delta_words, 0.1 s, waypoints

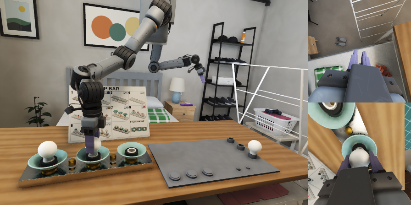R -207 343 595, 0 100 0, 5 0 -100, 55. L 453 176 1551, 48 87 9, -12 17 -98, 14. Base. Camera 446, 2 26 97, 100 -8 0

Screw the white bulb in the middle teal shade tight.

R right 0 tipaway 0 close 3 L away 1 B500500500
